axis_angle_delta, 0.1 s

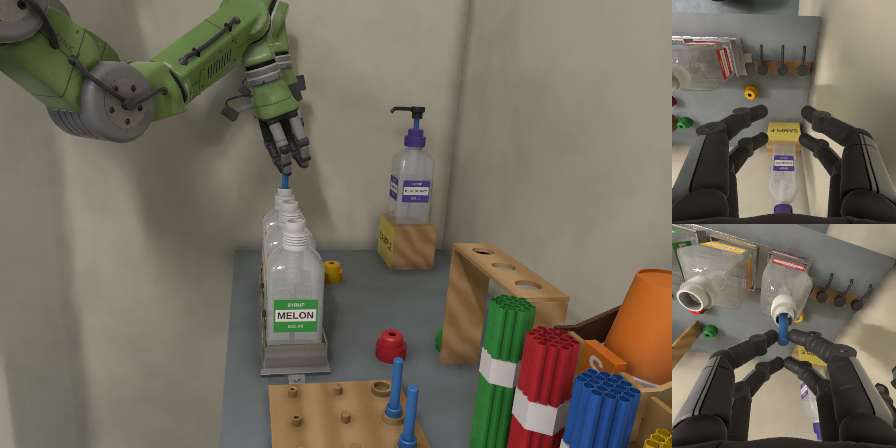R 495 138 1007, 34 4 -94, -15 99 -1, 9, tips 18 -13 146, 18 12 146, -18 6 147, -18 -7 146. L 527 315 1024, 21 -2 -98, 11 99 0, 36, tips 18 26 147, 18 -26 146, -18 -26 146, -18 26 146. Base. Camera 314 -778 1156, 27 92 -27, 96 -27 5

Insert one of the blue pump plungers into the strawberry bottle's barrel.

right position: 0.0 0.0 0.1; gripper: 1.1; thumb: 0.0 -0.2 0.0; index: 0.0 0.1 0.0; middle: 0.0 0.1 0.0; ring: 0.0 -0.1 0.0
left position: 0.0 0.0 0.0; gripper: 3.6; thumb: 0.0 0.0 0.0; index: 0.0 -0.1 0.0; middle: 0.0 0.0 0.0; ring: 0.0 0.0 0.0
base: 0.0 0.0 0.0
